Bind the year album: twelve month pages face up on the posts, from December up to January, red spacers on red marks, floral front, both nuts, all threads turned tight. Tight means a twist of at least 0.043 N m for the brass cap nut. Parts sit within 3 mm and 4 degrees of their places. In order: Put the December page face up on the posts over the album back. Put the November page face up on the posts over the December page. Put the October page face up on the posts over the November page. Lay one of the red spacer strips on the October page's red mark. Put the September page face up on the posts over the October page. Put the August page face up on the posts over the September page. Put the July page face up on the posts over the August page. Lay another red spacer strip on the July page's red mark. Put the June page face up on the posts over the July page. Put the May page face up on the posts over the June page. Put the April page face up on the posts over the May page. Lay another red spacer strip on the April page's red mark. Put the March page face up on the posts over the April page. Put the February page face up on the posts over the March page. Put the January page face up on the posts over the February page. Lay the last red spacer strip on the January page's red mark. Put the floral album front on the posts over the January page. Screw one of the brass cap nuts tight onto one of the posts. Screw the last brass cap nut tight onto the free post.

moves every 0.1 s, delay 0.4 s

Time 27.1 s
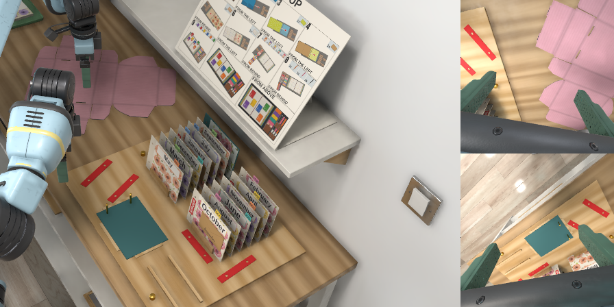C547 R437780494499600500482500598110e424746421 L434795591499600499483501598110e386755650

hold
B501499501
B502496503
B504492505
B506488508
B508485511
B510482513
B512478515
B514475518
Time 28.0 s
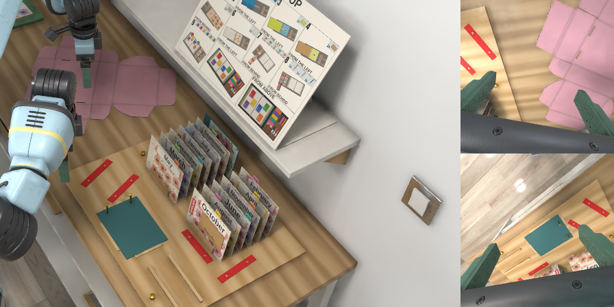C547 R439780493499600500481500598110e427746420 L435795590500600499482501598110e386755648

B516472520
B517470522
B518467523
B519465525
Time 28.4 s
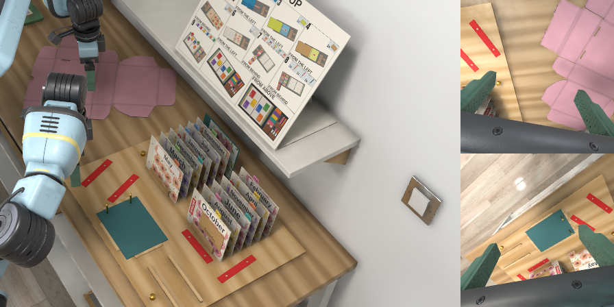C547 R446780490499600500477500597110e438746417 L438795587500600499478501597110e387755642

B520464526
B521463526
B521463527
B521462527
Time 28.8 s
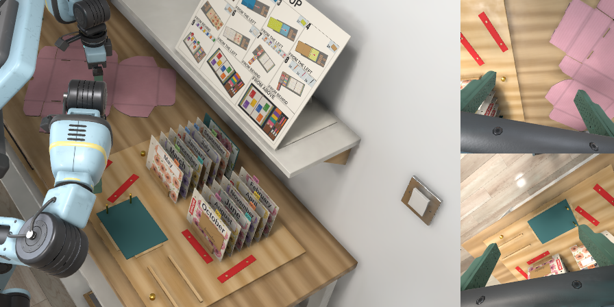C547 R458780486499600500470500596110e456746412 L443795582500600499471501596110e388755633

B521462528
B521462527
B521463527
B521464526
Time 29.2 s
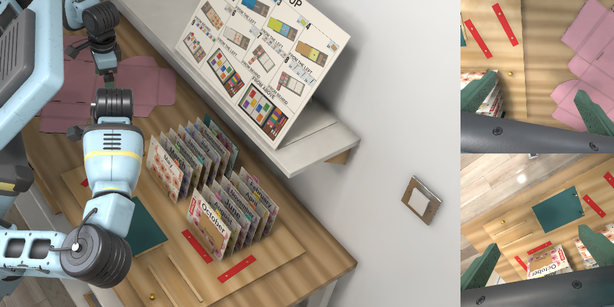C547 R472780482499600500463500593110e476746408 L450795577500600499463501593110e391755623

B520465525
B518467523
B517469522
B515472520
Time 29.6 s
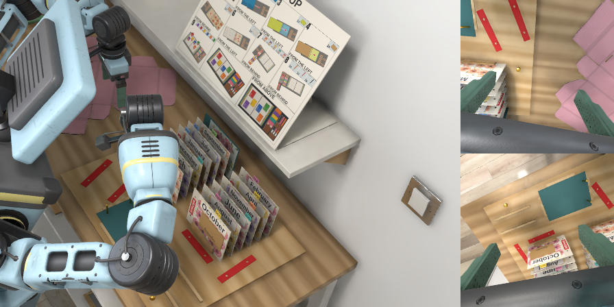C547 R487780479499600500455500589110e497746406 L457795572500600499456501590110e395755614

B514475518
B512478516
B511481514
B509484511
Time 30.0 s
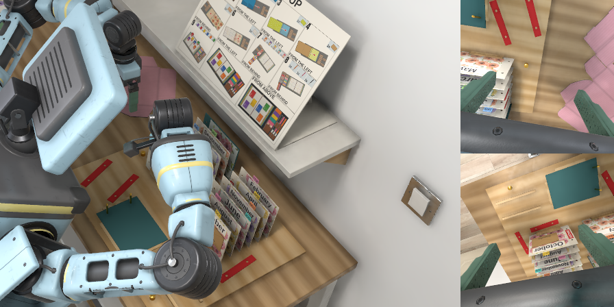C547 R500780477499600500449500586110e514746405 L464795568500600499450501586110e398755606

B507487509
B504491506
B502495504
hold
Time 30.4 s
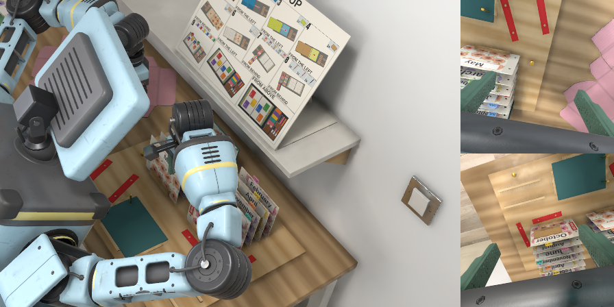C547 R509780477499600500445500584110e525746406 L468795566500600499446501584110e401755601

hold
hold
hold
hold
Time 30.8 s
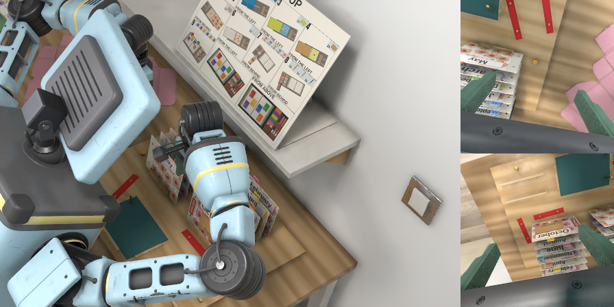C547 R512780477499600500444500583110e528746406 L470795565500600499444501583110e401755599

R498504500499505504460 L495506499495496501460
R496508500497510509460 L488514498490491503460
R494513500495515515460 L482522498484485504460
R493516501495519518460 L478526497480481505460
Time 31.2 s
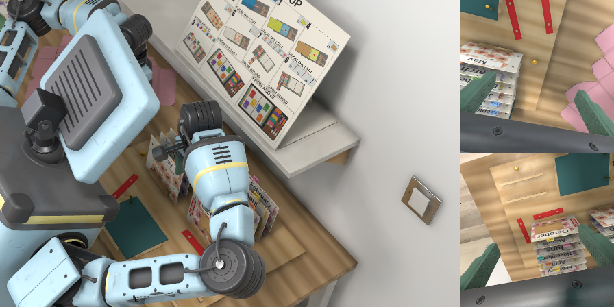C547 R511780477500600499444500583110e528746406 L470795565500600499444501583110e401755599

R492517501494521520460 L477527497478480506460
R492517501494521520467e506516494 L478527497478480506461
R493517501494521520500e505516491 L484526498478480506500
R492516502494521520500e505518488 L491524499478479506500
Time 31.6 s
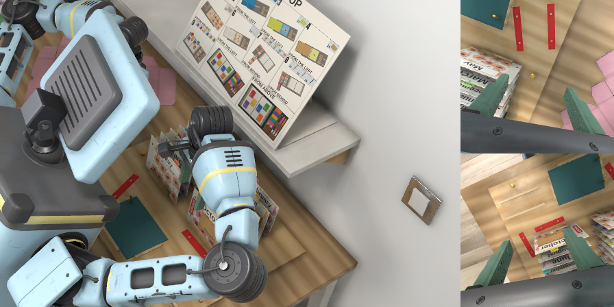C547 R509785477480598496463496593057e530750406 L463804565496597477428513569063e393764603

R493516502494522520500e504518487 L500522501478479506500
R494516503494522520500 L508521503478480505500
R494516503494521521500 L518519506478480505500
R494515503494521521500 L525517508478479506500
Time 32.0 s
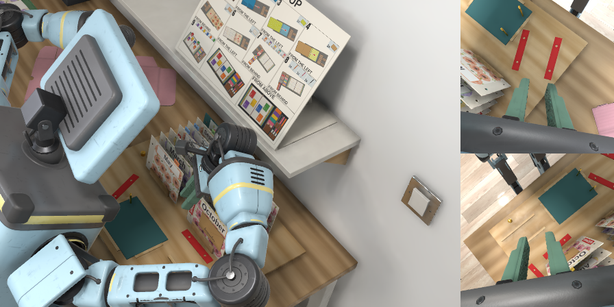C547 R505792478450587500495498600024e533758403 L456815564499584446410523537024e380775606

R494515503494521520500 L530517509478479506500e511513501
R495515504494521520500 L532516510478480505500e512516501
R495515505494522520500 L533516511478480505500e511526500
R496515505494522520500 L532517511478479506500e510534499
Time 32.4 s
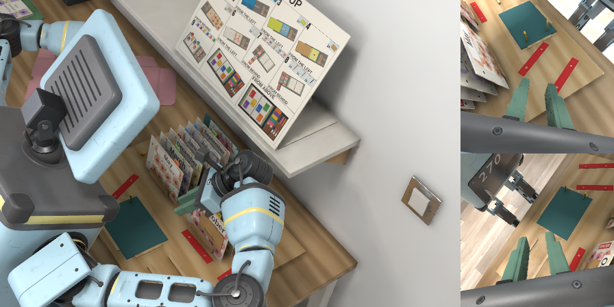C547 R503799479428568513527510596024e534767396 L463823566512562423402520500024e379783606

R497513504495521520500 L533515511479479505500e507537496
R498515504494521520500 L531515511480480505500e507537495
R498516505494521520500 L525512510483484504500e505530494
R498516505494521519500 L518508507488489503500e503522495
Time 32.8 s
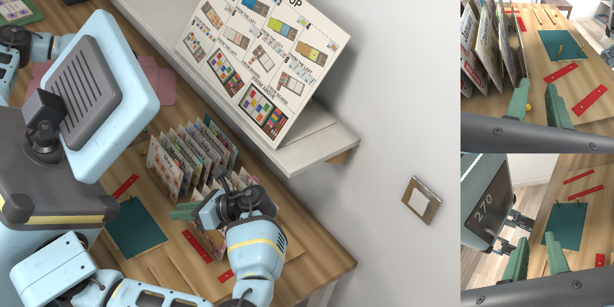C547 R500805481418547534550530581024e533775388 L477830571533537413406504466024e384793606

R499515504494521519500 L509504504494494501500
R500514504495521519500 L503502501
R500512503496517515500 L500499500500499500500
R500509502497511510500
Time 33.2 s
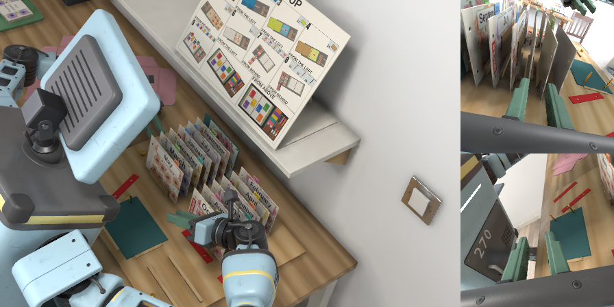C547 R499812484422526556560552560024e529783379 L488835575551518416417486446024e387806604

R500505502498506506500
hold
hold
hold
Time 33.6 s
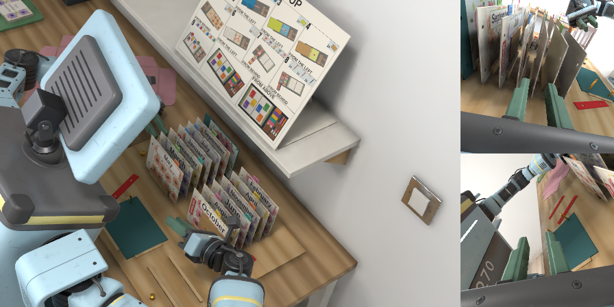C547 R499817485433513573559569541024e525788372 L489835575553517417418485444024e386807604

hold
L506499493
L511498486499500500493e507510497
L515497480500500498500e508516495
L515498477501500497500e507518494
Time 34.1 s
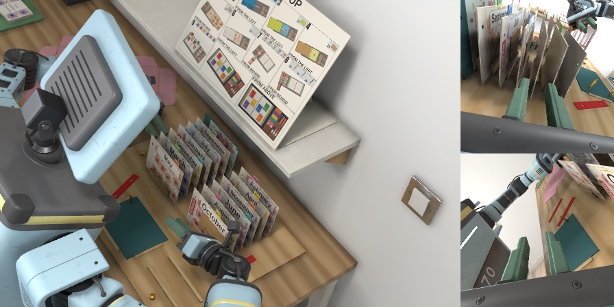C547 R499817485435512575558571540024e525788372 L489835575553517417418485444024e386807604

L514498478502500497500e508515495
L510499483503500497483e505513495
L505500491
hold
